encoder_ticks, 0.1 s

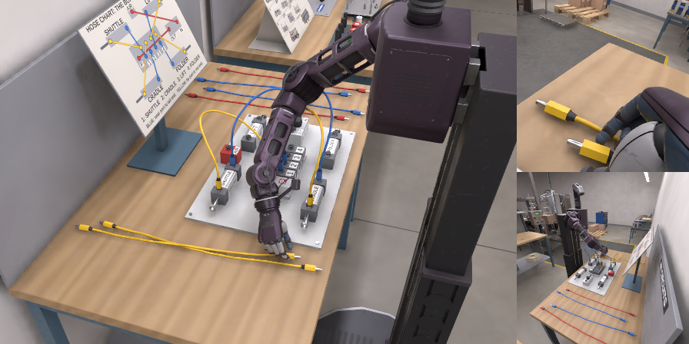R joints 51 9 -112 73 -68 35 135, 257 115 876, -44 -3 -90, -9 100 2, 14, tips 12 21 105, 13 58 105, 5 36 62, -8 34 56, -18 32 50. Torso joints 873. Base. Camera 66 949 1839, 23 -73 -64, -95 -30 -1
2632,2146,779,2881,1270,2449,3580,14,12,21,105,13,58,105,5,36,62,-8,34,56,-18,32,50,873,0,0,2048

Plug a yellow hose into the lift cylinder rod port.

2616,2130,785,2849,1277,2455,3562,14,12,21,105,12,58,105,5,37,63,-8,34,56,-18,33,49,872,0,0,2048
